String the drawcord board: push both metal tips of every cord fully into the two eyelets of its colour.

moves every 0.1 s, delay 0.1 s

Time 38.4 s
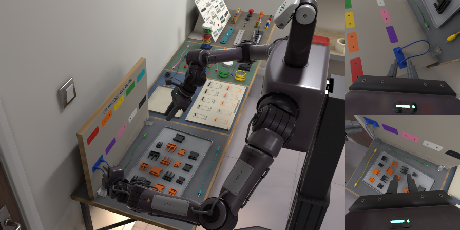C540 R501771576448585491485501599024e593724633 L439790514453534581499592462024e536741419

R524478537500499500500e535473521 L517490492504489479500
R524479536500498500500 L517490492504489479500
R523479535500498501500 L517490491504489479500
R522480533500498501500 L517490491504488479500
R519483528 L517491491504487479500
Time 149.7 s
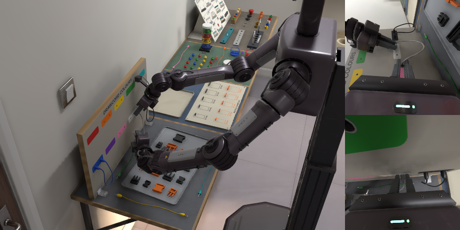C540 R463793606448584513537508593024e582742615 L465796575476513596488598483010e542737481

R504498501
R508494500
R517489499
R526485499
R535487505501501501500 L503497504500499500500
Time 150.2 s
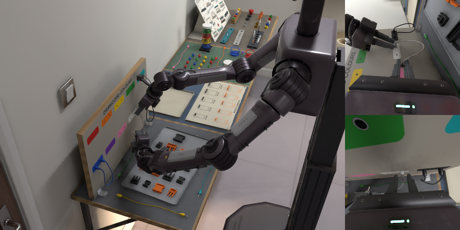C540 R468790605448584513537508593024e588747618 L465796575476514596488598483010e542737481

R542491512502502502500 L505497510500496500500
R547496518503502502500 L507497519499493501500
R549498522503502502500 L510495529499490501500
R550499523503503503500 L510493533500489500500
R550499523504503503500 L507494532500489500500
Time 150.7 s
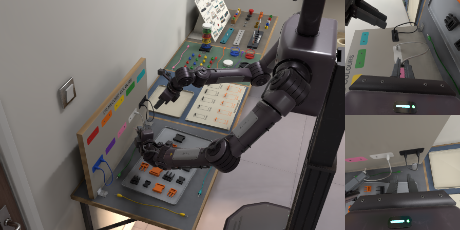C540 R492786613445582519539505592024e611757631 L469794585465514593490598481010e546740481

R549500523504502502500 L501496526499491500500
R546500521503502502500 L494497518499495500500
R537500517503502501500 L491498510500498500500
R526500512502502501500 L492499505
R514500507 L495499502
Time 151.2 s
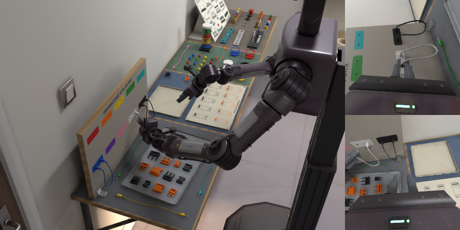C540 R516786622443578526542501591024e630755645 L467793595455514588492598480010e546743488

R506499503501501500500
L501499499
hold
hold
hold
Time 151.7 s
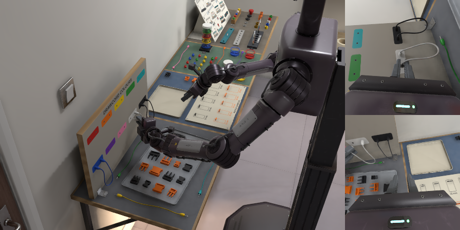C540 R518786624443578527544501590024e631754647 L466793596455514588492598480010e545743488

hold
hold
L500499500
L498500500
L498499501
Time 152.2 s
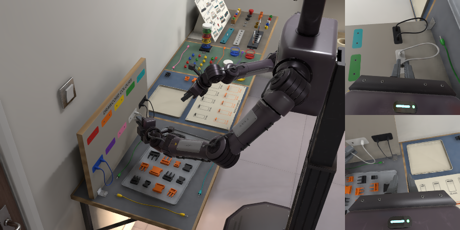C540 R518786624443578527544501590024e631754647 L465793596455514588492598480010e545743489

L498499501500499501500
L498499500
L499499500
L499499500
L499499501
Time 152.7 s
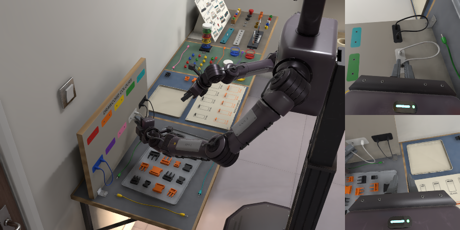C540 R518786624443578527544501590024e631754647 L464793596454514588492598480010e545743490

L499499501
L499499501
L499499500
L499498501
L499498501
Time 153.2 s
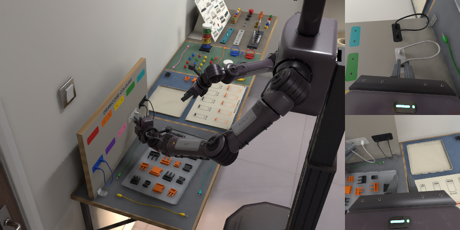C540 R518786624443578527544501590024e631754647 L463793597454514588492598480010e544743491

L499499501
L499499501500500500500
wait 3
L499499501
L497499502
L495499502
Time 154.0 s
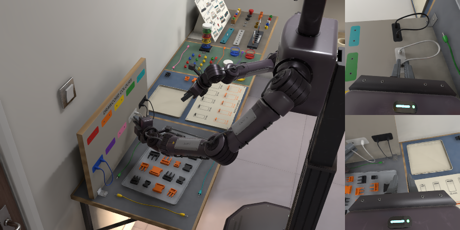C540 R518786623443578527544501590024e631755647 L462793597454514588492598480010e544742492

L494499503
R500500500 L493498502
L493498502
L491498502
L490498503
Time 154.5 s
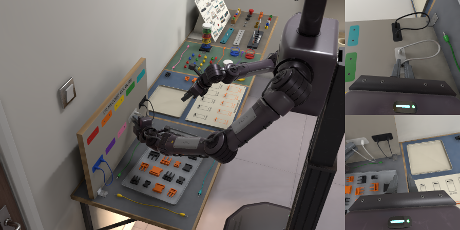C540 R519786623443578527544501590024e631755646 L461793598455514588492598480010e543742495

L490498503
L490498502
L488498502
L487498503
L485498503
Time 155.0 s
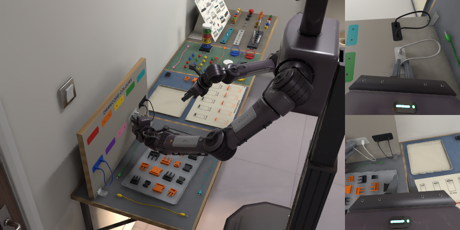C540 R519785623443578527544501590024e631755646 L460793598456514588492598480010e542742497

L484498504
L483498504
L499501501500500500500
hold
hold
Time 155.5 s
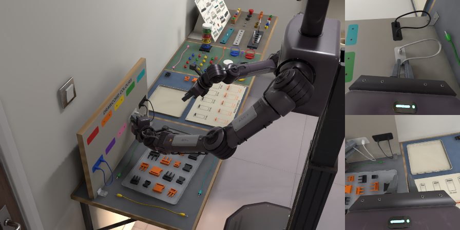C540 R518786624443578527544501590024e630755646 L460793598456514589492598480010e542742496

hold
hold
hold
L500501501
L501501500
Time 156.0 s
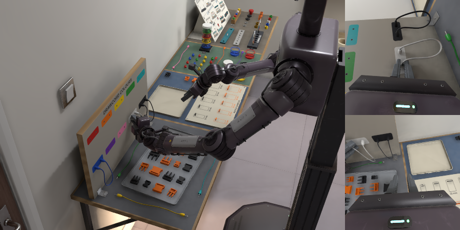C540 R518786623443578527544501590024e631755646 L460793598456514589491598480010e543742496

L502501500
hold
hold
L502499500500500500500
hold
hold
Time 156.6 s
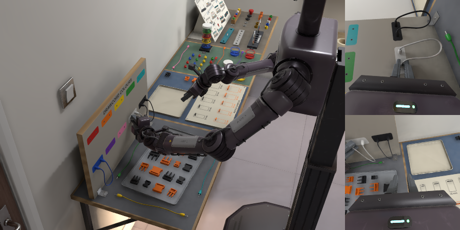C540 R518786624443578527544501590024e631754647 L460793598456514589491598480010e543742495

hold
L502499500500500500514
hold
hold
hold
L501498499
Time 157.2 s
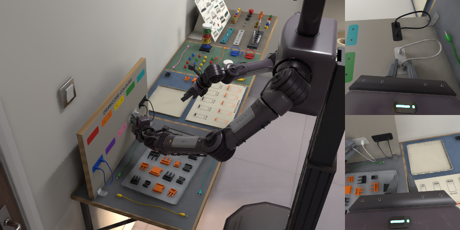C540 R518786624443578527544501590024e631754647 L460793599456514589492598480024e543742495

hold
L502499498
L506500494
L512500488
L520498480
L527496476500500500500
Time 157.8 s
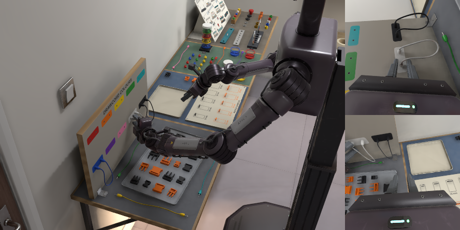C540 R518786624443578527544501590024e631754647 L463793595456514589492598480024e545742487

L533496475
L532497478
L525498484
L516498491
L508499497
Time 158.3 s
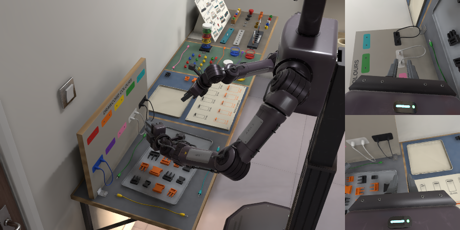C540 R518786623443578527544500590024e631754647 L478792583456515588492598480024e552741471

hold
hold
hold
B501502500
B502508500
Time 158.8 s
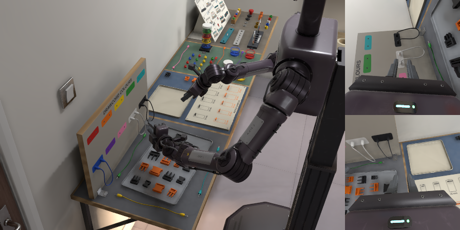C540 R518786623443578527544501590024e631754646 L479792583456514589492598480024e552741471

B504519500
B506530499
B508540499
B510548500
B511554500
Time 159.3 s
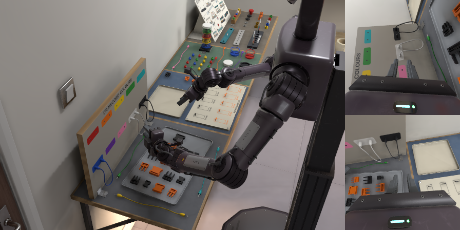C540 R510786611443578527544501590024e621754631 L471792570456514589492598480024e542741456

B512557499
B512558499
B512557499
B511554500
B510549500
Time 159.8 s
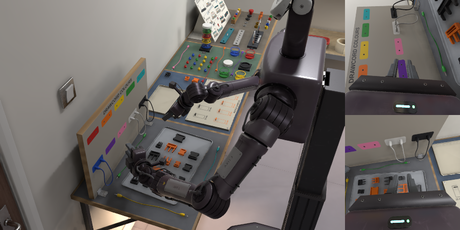C540 R493786584444578527544500590024e604754604 L454792543456514589492598480024e525741429

B509542500
B507533499
B505523499
B502512500
hold
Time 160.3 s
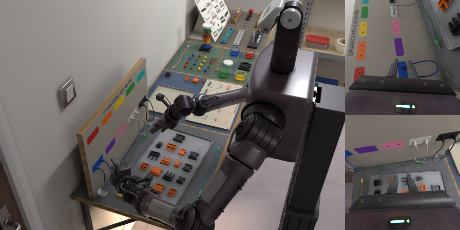C540 R483786567444578528544500590024e596755590 L443792526456514589492598480024e516741415

hold
hold
hold
hold
hold
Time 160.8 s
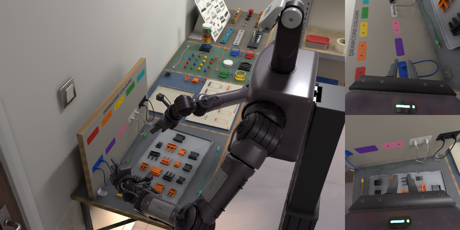C540 R483786568443578527544501590024e596754590 L444792527456514589492598480024e516741415

hold
hold
hold
hold
R497503498500496501504 L508499497
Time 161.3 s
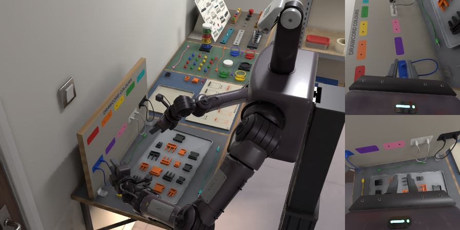C540 R483786567443578527544501590024e596754590 L443792527456514589492598480024e516741415

R491507495501492502500 L516499493500500499500
R485513491501486503500 L523500489500500495500
R479518488501481504500 L524500485501499489532
R477522485501478505500 L519501482501499482500
R475522484501476505500 L513502480501498477500
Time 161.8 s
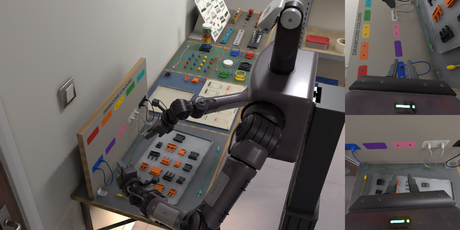C540 R475793563435575514521500598028e596758584 L453793521458519588504598481024e520737405

R475523485500475505500 L509502480501496475500
R475523485499475505500 L509503481501496474500
R476522484499475506500 L508503481500495474500
R476521484499476506500 L508502480500494474500
R478521485499477505500 L508502480499492474500
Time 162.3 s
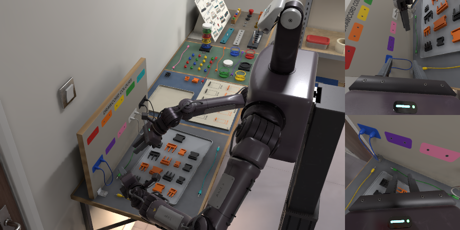C540 R460806555429568481475500597028e585757583 L457794510464538585551584483056e522729396

R480519486498478504500 L507502480499491474500
R486514490498483503500 L505502480498491475500
R492508494499490502500 L503502481498490475500
R497503497500495501500 L503501482497488476500
L503502481496487476500
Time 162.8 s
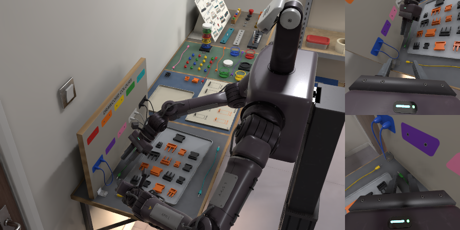C540 R451814549434563459447500585028e571752582 L459796498473557578587549494056e522723391

R502499501 L501501481496486477500
L501501481496486478500
L501501483496486479500
L501502484495486481500
L500501488496489487500
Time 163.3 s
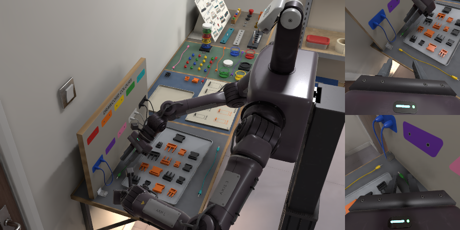C540 R451814549434563459446500584028e571752582 L459797488481573566598510517056e521720391

L502500492497493492500
L502499496499496496500
hold
hold
hold
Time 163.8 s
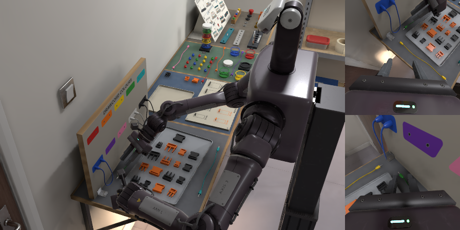C540 R451814549434563459447500585028e571752582 L459798485483577561596500526056e520719391

R498504498499499501503
R494510495499497501500
R490518491499496501500
R487523488498496502500
R490522490499496502500
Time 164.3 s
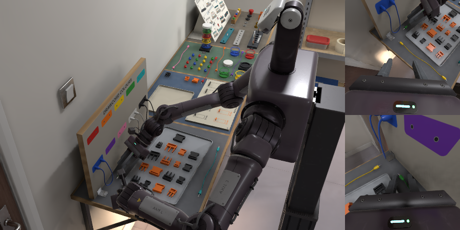C540 R446822545435560454442501582031e561749577 L459798485483577561596500526056e520719391

R495517495
R500510499500499500500
R503505500
hold
hold
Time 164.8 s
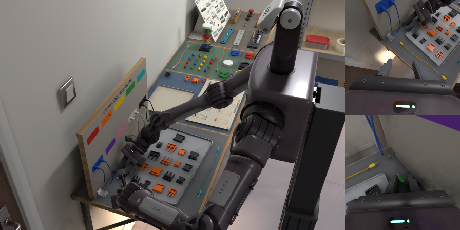C540 R444828544436560452440500580031e552745572 L459797485483577561597500526056e520719391

hold
R503500501500500500469
hold
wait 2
R502500500
hold
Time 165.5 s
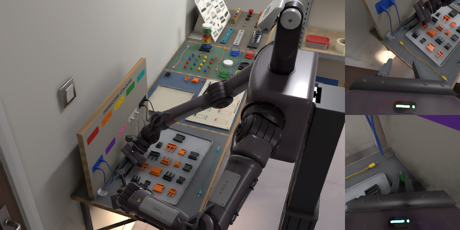C540 R444828544436559452440500580010e552744572 L459798485483577561597500526056e520719391

R502499499
R503495500
R504487501
R506476504
R509467505499501500500
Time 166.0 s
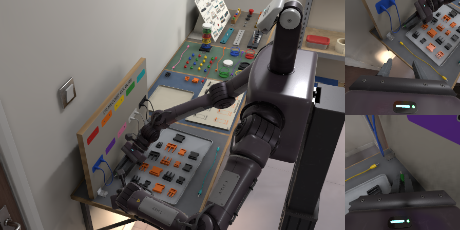C540 R445823545436560452440500580010e558748576 L459798485483577561597500526056e520719391

R511461507499502500500
R512458507500502500500
R513456507500503501500
R515454508499503501500
R515454509499503501500
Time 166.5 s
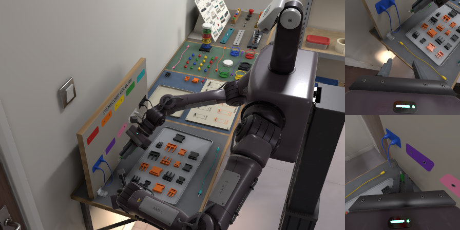C540 R452800548433560455445500583010e574752586 L459798485483577561597500526056e520719391

R515454508499503501500
R515454508499504501500
R515455508499504500500
R515455508500504500500e506493514
R515454509500504501500
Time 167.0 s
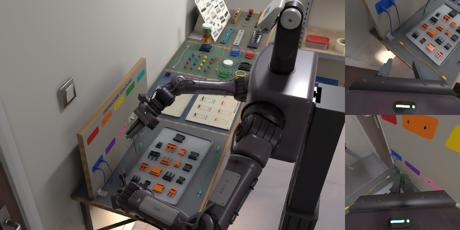C540 R460775553430559460451500587010e582750593 L459798485483577561597500526056e520719391

R517454510499504501500
R521455511499504500500
R524457512500505500500
R525460513500506501500
R524470511500505501500
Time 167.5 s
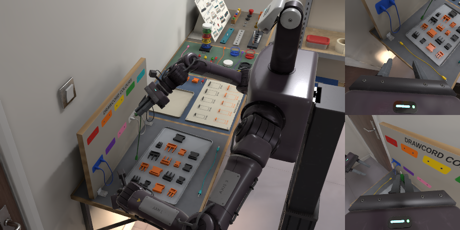C540 R471751559425558467460500592010e587746600 L459798485483577561597500526056e520719391

R521481509500505500500 L502499502
R518491508499504500500 L504500508500501500500
R516497507499503500500 L508502516500502500500e494507508
R515499506500503500500 L514504529500503500500e492511512
R515499507500503500500 L519505540500503500500
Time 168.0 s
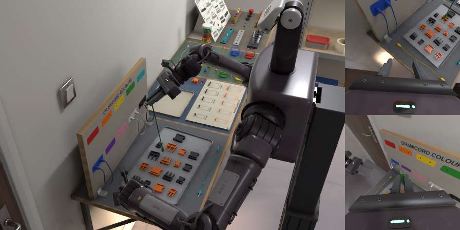C540 R481746562423558473467500594010e595745603 L462799492485577562597500523056e519722394

R515500507500503500500 L522506546500504500500
R514500506500503500500 L523507548501504501500
R511499504 L523507548501504501500
R508499502500501500500 L523506548500504500500
R504500501500501500500 L523507548500505500500
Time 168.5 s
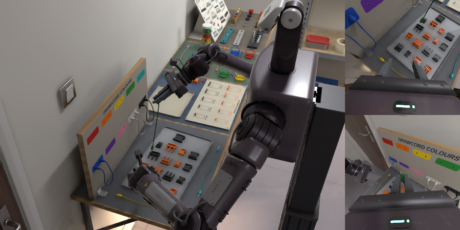C540 R487746565422558476471500596010e602744604 L475803518490577563599500516056e515734408

R502500500 L523507548501505500500
L523507548501504500500
L523506548501504500500
L522506545501504501500e494512537
L520506541501504501500
